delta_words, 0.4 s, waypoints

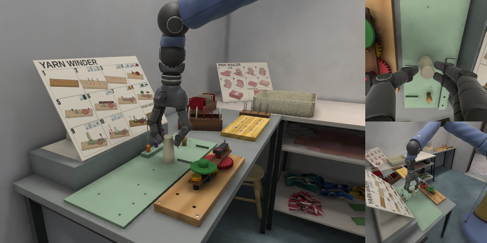R -43 280 735, -5 100 3, -87 -6 48, 34, tips 0 -29 177, 15 27 178, -15 28 178. Base. Camera 373, 0 29 96, 100 0 0

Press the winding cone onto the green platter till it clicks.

R down 3 tipaway 0 close 7t500505500i500495500m500495500 B500500500
